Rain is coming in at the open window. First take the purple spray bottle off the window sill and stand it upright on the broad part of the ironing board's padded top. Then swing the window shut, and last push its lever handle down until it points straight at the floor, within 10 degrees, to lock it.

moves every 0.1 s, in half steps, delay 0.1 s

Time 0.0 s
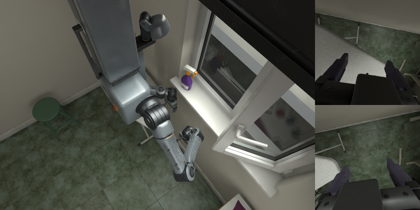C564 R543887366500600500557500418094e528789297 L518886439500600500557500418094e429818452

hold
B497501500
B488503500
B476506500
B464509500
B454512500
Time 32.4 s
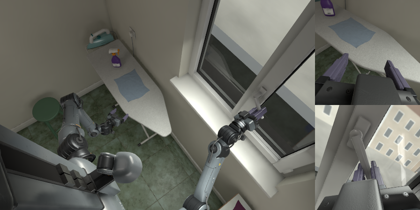C564 R617726359582496558543438435019e536767255 L424868419537550578590500457093e372766388

R489524530531498524500
R489520532533498523500
R487518533534498525500
R486516534533496523500
R486514536533496523500
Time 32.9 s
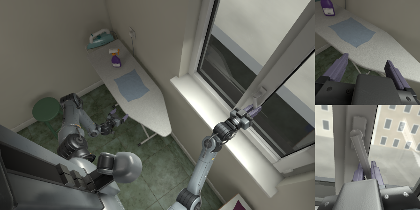C564 R614730364583496556552469421019e529770262 L424868419537550578590500457093e372766388

R484510536533496523500
R484508536533498523500
R487506533528498521500
R490502528521496515500
R494502524515496509500
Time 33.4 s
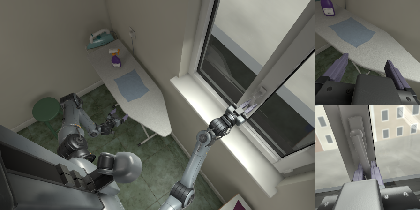C564 R610731369583497555555501417019e522770270 L424868419537550578590500457093e372766388

hold
hold
R500502515
R504500509503498501500
R508500503501500502531
R510500503
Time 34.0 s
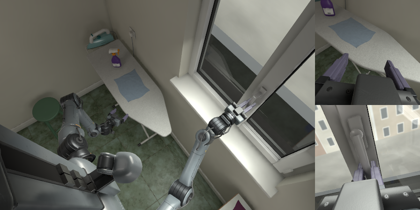C564 R610731370583497555555506417019e521770271 L424868419537550578590500457093e371766388

hold
R508500503503500501500
hold
hold
hold
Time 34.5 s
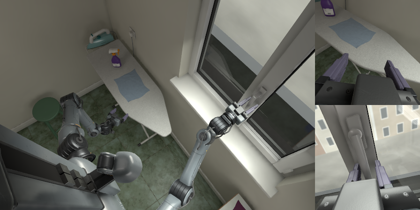C564 R611731370583497555555506417045e521769271 L424868419537550578590500457093e371766389

hold
R497498499
R489500494
R480500487
R469502476
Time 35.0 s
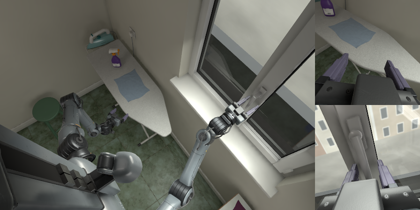C564 R610731370583497555555507417050e521770271 L424868419537550578590500457093e371766389

R457502468
R443506460
R436506454
R439508456
R446508461
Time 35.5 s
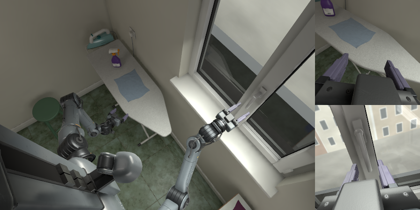C564 R597732360583497555555507417050e517782265 L424868419537550578590500457093e371766389

R458506471
R470504480
R485502489e503506490
hold
R500498500
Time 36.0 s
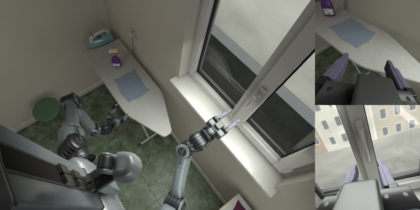C564 R586734353583497555555507417050e515789260 L424868419537550578590500457093e371766388

hold
hold
hold
hold
hold
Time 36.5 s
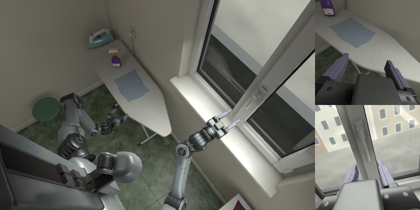C564 R586734353583497555555507417050e515789260 L424868419537550578590500457093e371766388

hold
hold
hold
hold
hold
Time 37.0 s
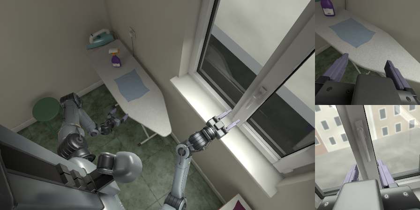C564 R586734353583497555555507417050e515789260 L424868419537550578590500457093e371766388

done
